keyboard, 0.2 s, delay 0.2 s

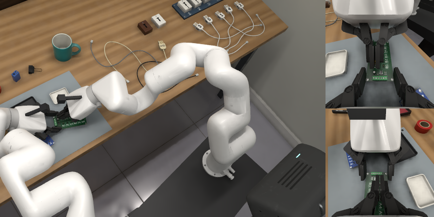R -139 1257 604, -70 68 -22, -31 0 95, 2. L -177 1285 583, 81 53 26, 31 0 -95, 59. Camera 1309, 17 87 46, 98 -19 0

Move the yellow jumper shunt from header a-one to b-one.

R> f3 s3 x2 L> x11
